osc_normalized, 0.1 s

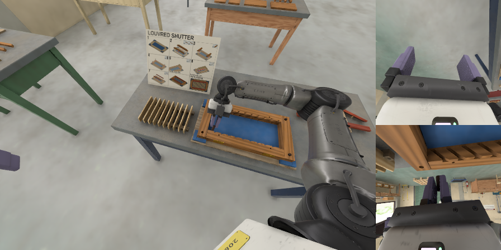R 397 -300 93, -37 46 -81, -73 -68 -6, 11. L 501 323 290, 0 0 -100, 0 -100 0, 94. Base. Head -33 60. Camera 216 -36 588, 42 -27 -87, -55 -84 0

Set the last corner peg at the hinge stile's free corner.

[0.044, 0.060, -0.034, -0.008, 0.022, -0.011, 0.85, 0.000, 0.000, 0.000, 0.000, 0.000, 0.000, -1.00, 0.000, 0.000, 0.000, 0.000, 0.000]
